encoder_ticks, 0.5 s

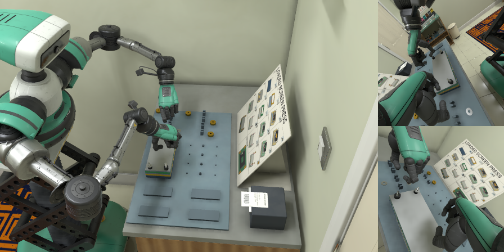R joints 85 34 -83 117 50 -72 56, 476 27 98, -1 0 -100, 87 50 -1, 15, tips 17 26 106, 17 68 108, 7 43 74, -10 40 65, -22 39 59. L joints 64 73 -59 115 105 -64 -46, 443 202 92, 0 0 -100, -18 98 0, 15, tips 17 -26 106, 17 -68 108, 6 -43 74, -10 -40 65, -21 -40 58. Torso joints 220. Base. Camera 680 -966 1080, -9 75 -66, 99 10 -2
3019,2433,1102,3377,2616,1229,2681,15,17,26,106,17,68,108,7,43,74,-10,40,65,-22,39,59,2781,2878,1375,3361,3246,1320,1525,15,17,-26,106,17,-68,108,6,-43,74,-10,-40,65,-21,-40,58,220,0,0,2048

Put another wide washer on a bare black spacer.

3014,2411,1098,3350,2604,1237,2680,15,17,26,106,17,68,108,7,43,74,-10,40,65,-21,39,58,2732,2865,1333,3270,3326,1211,1157,16,17,-25,107,18,-68,108,6,-44,74,-10,-40,66,-21,-39,59,221,0,0,2048
